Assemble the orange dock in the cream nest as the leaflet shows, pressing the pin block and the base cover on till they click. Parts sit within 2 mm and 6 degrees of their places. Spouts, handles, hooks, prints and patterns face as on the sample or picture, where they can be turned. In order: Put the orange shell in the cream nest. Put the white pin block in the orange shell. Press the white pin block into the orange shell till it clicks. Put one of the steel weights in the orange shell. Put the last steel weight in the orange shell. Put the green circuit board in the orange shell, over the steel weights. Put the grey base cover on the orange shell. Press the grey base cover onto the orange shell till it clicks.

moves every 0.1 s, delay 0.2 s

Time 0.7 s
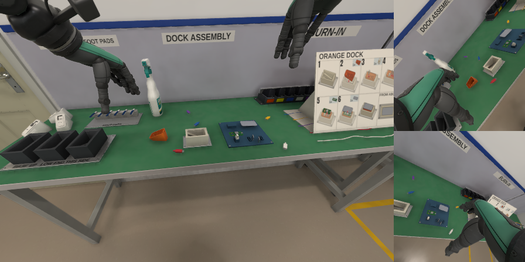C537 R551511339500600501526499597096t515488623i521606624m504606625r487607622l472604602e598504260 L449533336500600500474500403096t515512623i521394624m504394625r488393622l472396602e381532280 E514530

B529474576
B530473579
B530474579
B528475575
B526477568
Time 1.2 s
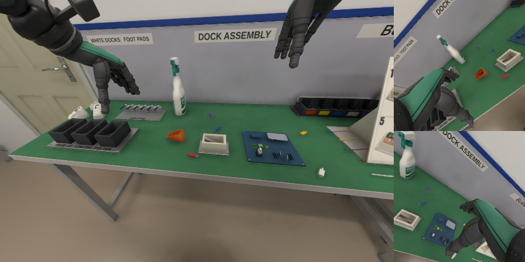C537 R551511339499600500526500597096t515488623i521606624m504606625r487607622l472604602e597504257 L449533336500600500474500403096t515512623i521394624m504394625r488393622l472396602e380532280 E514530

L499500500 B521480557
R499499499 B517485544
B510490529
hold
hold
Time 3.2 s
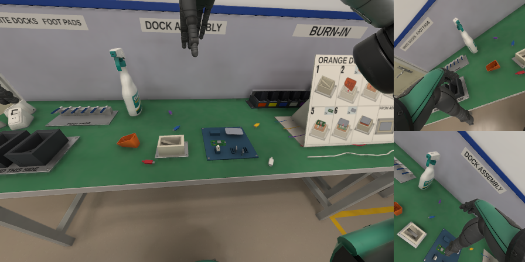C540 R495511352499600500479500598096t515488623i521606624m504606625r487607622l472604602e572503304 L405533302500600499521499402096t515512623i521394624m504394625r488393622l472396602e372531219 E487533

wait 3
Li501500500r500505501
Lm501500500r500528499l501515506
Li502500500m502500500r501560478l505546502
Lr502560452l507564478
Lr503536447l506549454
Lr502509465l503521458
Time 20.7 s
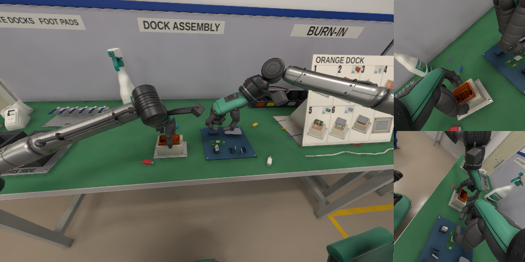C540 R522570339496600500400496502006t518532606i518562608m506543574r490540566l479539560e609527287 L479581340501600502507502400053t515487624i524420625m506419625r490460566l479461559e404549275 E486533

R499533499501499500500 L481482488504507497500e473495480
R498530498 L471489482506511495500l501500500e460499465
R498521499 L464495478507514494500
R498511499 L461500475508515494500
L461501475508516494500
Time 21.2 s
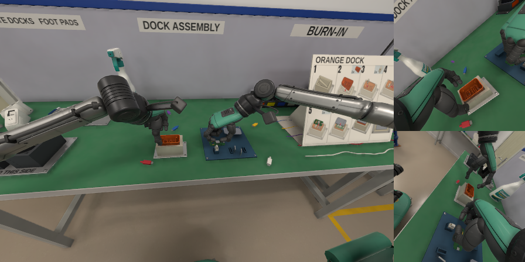C540 R521583339496600500400496501006t518532606i518562608m506543574r490540566l479539560e609531287 L470574335506600508496508400053t515487624i524420625m506419625r490460566l479461559e395547269 E486533

R500500499 L462505476508516494500
L463509476507515494500
L465515478507514495500
L468519481507513495500
L475518486505509496500
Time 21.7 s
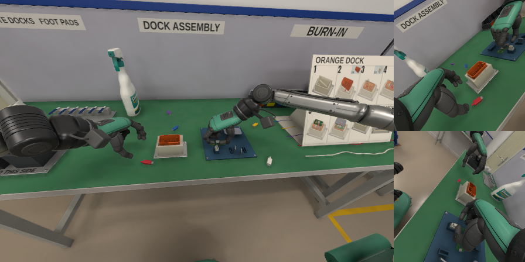C540 R521585339496600501400496501006t518532606i518562608m506543574r490540566l479539560e609531287 L452576324519596518472523407053t515487624i524420625m506419625r490460566l479461559e376547237 E486533

L483514491503506497500
L492507496
hold
L500500500500500500500
hold
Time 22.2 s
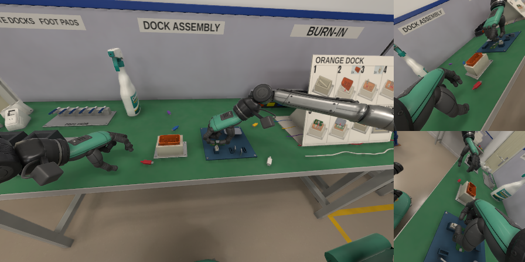C540 R521585339496600501400496501006t518532606i518562608m506543574r490540566l479539560e609531287 L443583319526594521462531413053t515487624i524420625m506419625r490460566l479461559e372542218 E486533

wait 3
L501500499
hold
L501500499
hold
hold
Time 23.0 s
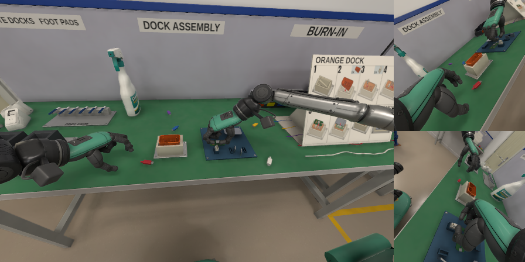C540 R521585339496600501400496501006t518532606i518562608m506543574r490540566l479539560e609531287 L443583319526594522462531413053t515487624i524420625m506419625r490460566l479461559e372542218 E486533

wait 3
R501504500
R501507501500501500500
R501509501
R501507500
R500505499
hold
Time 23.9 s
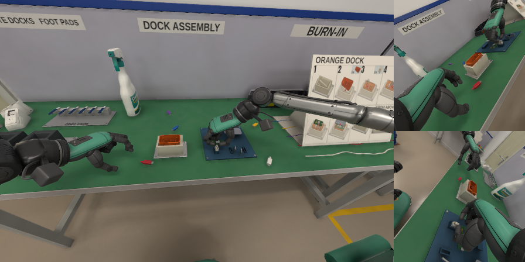C540 R521588339496600501400496502006t518532606i518562608m506543574r490540566l479539560e609532287 L443583319526594521462531413053t515487624i524420625m506419625r490460566l479461559e372542218 E486533

R500500500
hold
hold
Rt500505500i500495500
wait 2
Ri501495500
Ri501495500
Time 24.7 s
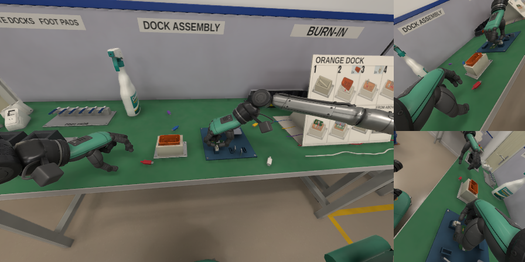C540 R521589339496600501400496502001t517535606i518559608m506543574r490540566l479539560e609532287 L443583319526594521462531413053t515487624i524420625m506419625r490460566l479461559e372542218 E486533

Rt500501500i501495500
Rt500498499i500499499
Rt500499499m500500498r500500498l500500498
Rt500501499i500498499m500500497r500500497
Rl500500498
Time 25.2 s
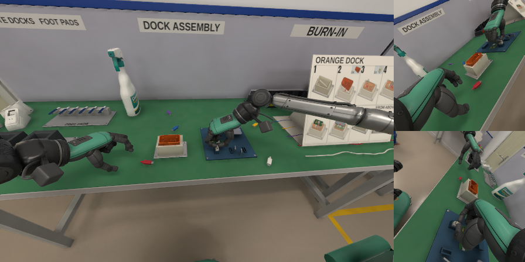C540 R521589339496600501400496502000t518536607i519554609m506543574r490540566l479539560e610532287 L443583319526594522462531413053t515487624i524420625m506419625r490460566l479461559e372542218 E486533

Rm500500498r500501498l501500498
Ri500498499
Rm500500499
R500498500r500500499
R500492500
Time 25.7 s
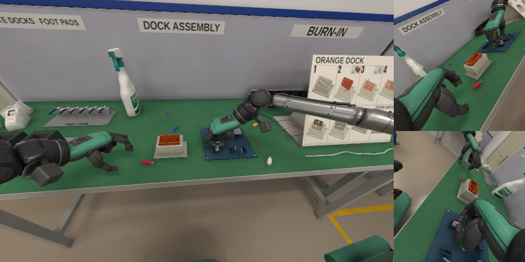C540 R521589339496600501400496502000t518536606i519554608m506544571r490541563l479540557e610532287 L443583319526594522462531413053t515487624i524420625m506419625r490460566l479461559e372542218 E486533

R500483500e501492499
R500472500
R496465500 L500500500
R481468500
R463477501
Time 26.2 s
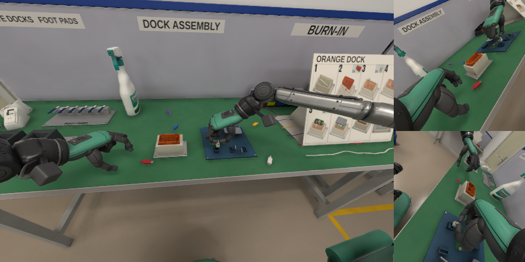C540 R521582339496600501400496502000t518536606i519554608m506544571r490540562l479540556e610529286 L443582318526594521462530412053t515487624i524420625m506419625r490460566l479461559e372542217 E486533

R449489502
R443497502e463489531
R441502501e459490530
R442501501e457489527
R444502501
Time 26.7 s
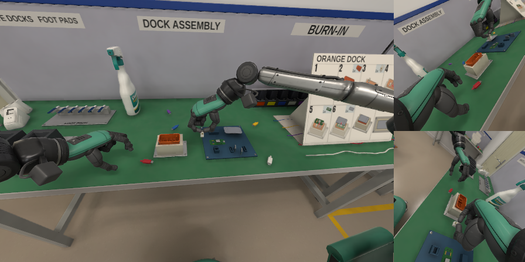C540 R503572340497600500400497502000t518536606i519554608m506544571r490540562l479540556e599525297 L443582318526594521462530412053t515487624i524420625m506419625r490460566l479461559e372542217 E486533

R448502502
R459501502
R472501501
R487500501
R496500500
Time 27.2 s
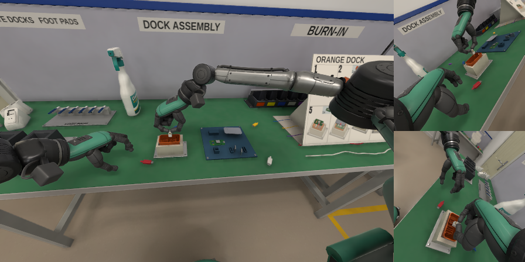C540 R477573341497600500400497502000t518536606i519554608m506544571r490540562l479540556e579522308 L443583319526594521462530413053t515487624i524420625m506419625r490460566l479461559e372542218 E486533

hold
hold
hold
R500505500499498501500
R500510501499496502500
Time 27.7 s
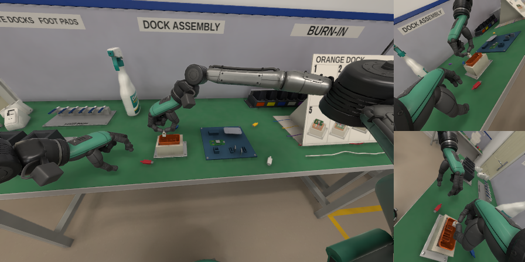C540 R473573341496600501400496502000t518536606i519554608m506544571r490540562l479540556e575522309 L443583319526594521462531413053t515487624i524420625m506419625r490460566l479461559e372542218 E486533

R500513501499496501500e497507502
R500510501
R500509500
R500510499
R500510500
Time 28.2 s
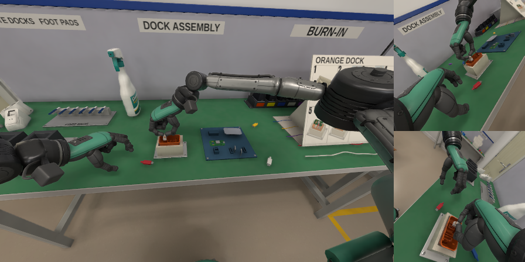C540 R473579342495600499400495498000t518536606i519554608m506544571r490540562l479540556e575525310 L443583319526594522462531413053t515487624i524420625m506419625r490460566l479461559e372542218 E486533

R500509500
hold
hold
hold
hold
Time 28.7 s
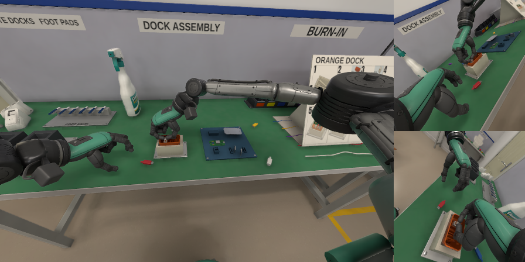C540 R473583342495600499400495498000t518536606i519554608m506544571r490540562l479540556e575527310 L443583319526594521462530413053t515487624i524420625m506419625r490460566l479461559e372543218 E486533

hold
Rt500501500i500499500
Rt500500499i500499500
Rt500499500i500501500
Rt500498500i500502500
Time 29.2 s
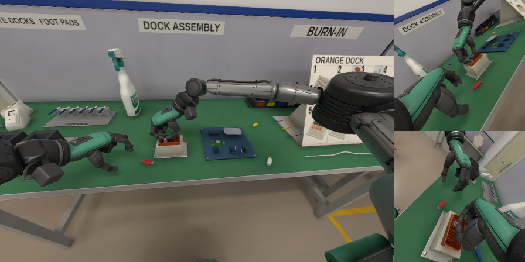C540 R473582342495600499400495498000t518536606i519554608m506544571r490540562l479540556e575527310 L443583319526594521462531413053t515487624i524420625m506419625r490460566l479461559e372542218 E486533

hold
Rt500499500i499504500m500500502r500500502l500500501
Rt500501500l500500502
Rt500502500m500500502r500500502
Rm500500502r500500502l500500502
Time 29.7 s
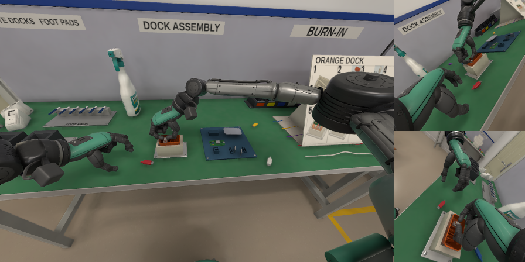C540 R473582342495600499400495498001t517534606i518557608m506543571r490540563l479539557e575527310 L443583319526594521462531413053t515487624i524420625m506419625r490460566l479461559e372542218 E486533

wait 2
R499496499500499503500t500496500i500504499
R497493499500497507500
R495494498499496512500i500503500
R494499498499495514500
R497505499500497510500
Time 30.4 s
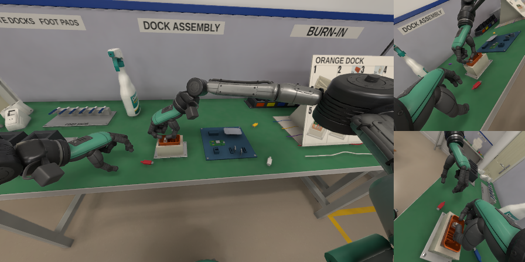C540 R472581342491600499400491496004t517533606i518561607m507543574r490540566l479539559e576528310 L443583319526594521462531413053t515487624i524420625m506419625r490460566l479461559e372543218 E486533

R500509500
R503511500500500501500
R503513499e501503500
R502512500
Rt500494506
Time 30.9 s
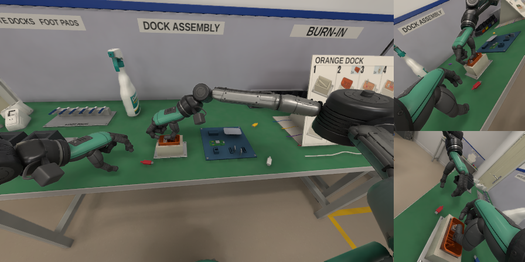C539 R471582341478597499403478492003t517535603i518562608m507543574r490540566l479539559e579535309 L443583319526594522462531413053t515487624i524420625m506419625r490460566l479461559e372543218 E486533

Rt500493507
Rt500491507i499501500
Rt500490508
R500511499t501489508
R502514499t501489509
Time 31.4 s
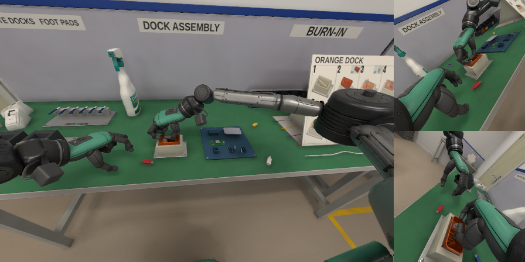C540 R471583342477597499403477492001t517537602i518562608m507543574r490540566l479539559e579534309 L443583319526594522462531413053t515487624i524420625m506419625r490460566l479461559e372542218 E486533

R503516499t501488509
Rt501487510
Rt501485510
Rt501483510
Rt501482510
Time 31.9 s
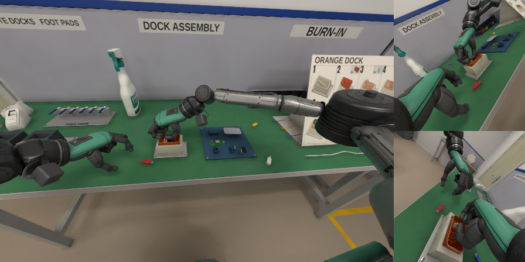C539 R472583342477597499403477492001t517537602i518563608m507543574r490540566l479539559e580534309 L443583319526594522462531413053t515487624i524420625m506419625r490460566l479461559e372543218 E486533

R500516499t501489507
R501518498t500493504i500499500
R502520498t500494504m500500498r500500498l500500499
Rt500494504l500500498
R501518498t501493505m500500497r500500498
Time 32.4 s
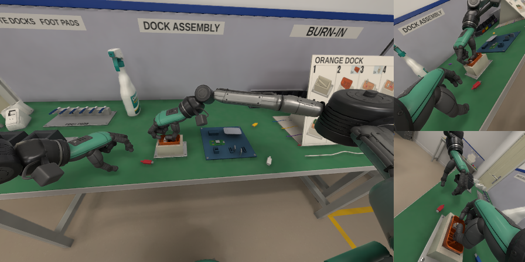C539 R472583342477597500403477492002t517536602i518562607m507543574r490540566l479539559e580534309 L443583319526594522462531413053t515487624i524420625m506419625r490460566l479461559e372543218 E486533

Rr500500498
hold
hold
R503518497
R504519496
R504520496
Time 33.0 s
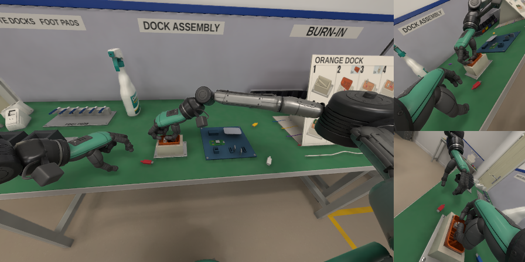C539 R472584342477597499403477492001t517537600i518562606m507543571r490540563l478539557e580535309 L443583319526594522462531413053t515487624i524420625m506419625r490460566l479461559e372543218 E486533

hold
hold
R503514498
R502508498499500499500
R501501499
R501494500500500500500
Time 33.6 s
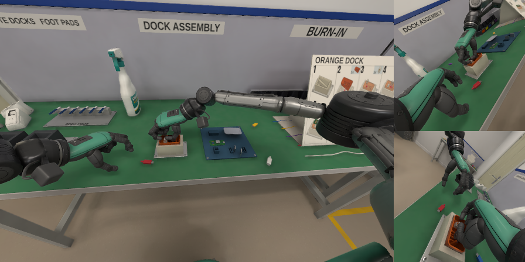C539 R472584341477597499403477492000t516538600i518562605m507543571r490540563l478539557e581535309 L443583319526594522462531413053t515487624i524420625m506419625r490460566l479461559e372543218 E486533

R502487501499500501500t501493505i500499500l501500499
R505481502497500502500i500499500
R506480503495500503500e504496498
R505484503495500502500t500501501i500501501m500500502r500500502l500500502
R502491502
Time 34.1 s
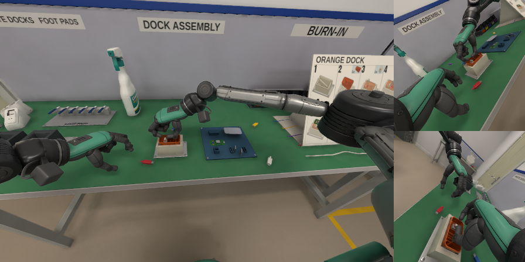C540 R473579341476597497403475492006t517531606i518561607m507543571r490540562l479539557e582534308 L443583319526594522462531413053t515487624i524420625m506419625r490460566l479461559e372542218 E486533

Rm500500502
R500500500m500500502r500500502l500500502
hold
hold
hold
hold
